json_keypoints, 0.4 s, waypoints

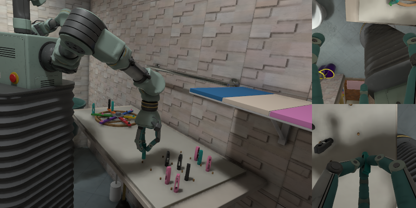R 24 -605 926, 0 0 -100, -23 97 0, 9, tips 0 -8 146, 13 7 146, -13 7 146. L 326 54 1166, 0 0 -100, 0 -100 0, 142, tips 0 82 147, 71 -41 147, -71 -41 147. Base. Camera -642 -867 1279, 91 33 -25, 36 -93 10
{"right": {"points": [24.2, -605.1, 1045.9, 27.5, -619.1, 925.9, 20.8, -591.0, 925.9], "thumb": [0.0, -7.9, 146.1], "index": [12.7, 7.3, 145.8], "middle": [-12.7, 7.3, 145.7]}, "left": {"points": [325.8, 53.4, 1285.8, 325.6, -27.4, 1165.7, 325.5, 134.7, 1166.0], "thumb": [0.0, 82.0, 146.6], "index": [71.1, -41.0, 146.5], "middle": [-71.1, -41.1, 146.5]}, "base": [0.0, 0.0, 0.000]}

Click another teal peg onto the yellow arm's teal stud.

{"right": {"points": [120.1, -547.5, 1054.8, 124.2, -556.1, 934.8, 112.8, -539.6, 934.9], "thumb": [0.0, 6.0, 137.1], "index": [-6.6, -3.2, 133.4], "middle": [5.9, -3.0, 134.3]}, "left": {"points": [326.3, 53.3, 1285.8, 326.1, -27.7, 1165.7, 326.1, 134.4, 1165.8]}, "base": [-0.2, 0.1, 0.000]}
